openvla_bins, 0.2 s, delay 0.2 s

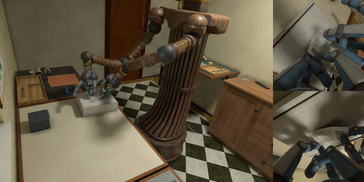R -341 24 1380, 12 99 7, 72 -4 -69, 0, tips 0 -7 177, -26 0 114, 0 11 180, -140 0 161. L -268 13 1415, -71 69 14, -60 -48 -64, 0, tips 0 4 175, -26 0 113, 0 -10 179, -139 0 161. Base. Camera 1568, 9 -88 -47

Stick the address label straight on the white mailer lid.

127 130 129 130 130 129 0 128 128 128 128 128 128 128 128 128 128 128 128 128 128 128 128 128 128 1 128 128 128 128 128 128 128 128 128 128 128 128 128 128 128
